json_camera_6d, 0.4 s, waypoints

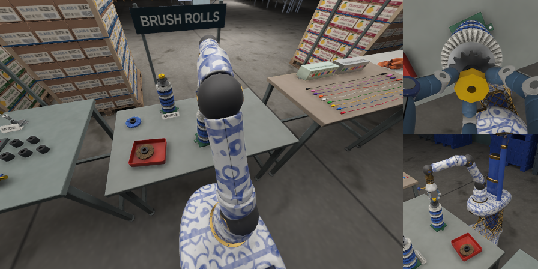R 24 -160 691, -1 64 77, 80 47 -39, 36, tips 0 -24 147, 23 15 146, -24 12 147. Base. Head -17 50. Camera 724, 0 -64 -77
{"arm": {"position": [0.024, -0.160, 0.691], "rotation": [0.605, -0.608, 0.515, 0.797, 0.466, -0.385], "gripper": 0.036, "thumb": [0.000, -0.024, 0.147], "index": [0.023, 0.015, 0.146], "middle": [-0.024, 0.012, 0.147]}, "base": [0.000, 0.000, 0.000], "head": [-0.293, 0.874]}

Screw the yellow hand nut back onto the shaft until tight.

{"arm": {"position": [0.024, -0.160, 0.691], "rotation": [-0.139, -0.761, 0.634, 0.990, -0.104, 0.093], "gripper": 0.051, "thumb": [0.000, -0.033, 0.147], "index": [0.029, 0.017, 0.146], "middle": [-0.029, 0.016, 0.147]}, "base": [0.000, 0.000, 0.000], "head": [-0.291, 0.873]}
